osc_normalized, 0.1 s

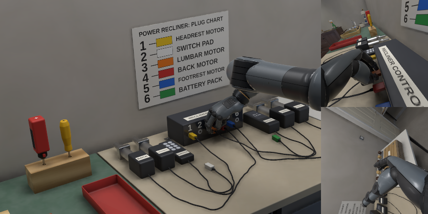R 483 -21 384, 55 83 7, 79 -49 -37, 96, tips 17 -13 122, 29 106 123, 6 107 125, -18 107 121. L 536 600 51, 19 35 -92, 76 -64 -9, 9, tips 13 -35 123, 25 -60 125, 6 -61 125, -14 -43 56. Camera -1032 383 754, 90 23 -36, 22 -97 -7

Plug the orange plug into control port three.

[0.002, -0.003, 0.000, 0.000, 0.000, 0.000, -1.00, 0.000, 0.000, 0.000, 0.000, 0.000, 0.000, 0.000, 0.000, 0.000, 0.000, 0.000, 0.000, -0.023, -0.013, -0.001, -0.010, 0.009, -0.029, 1.00, 0.000, 0.000, 0.000, 0.000, 0.000, 0.000, 0.000, 0.000, 0.000, 0.000, 0.000, 0.000]
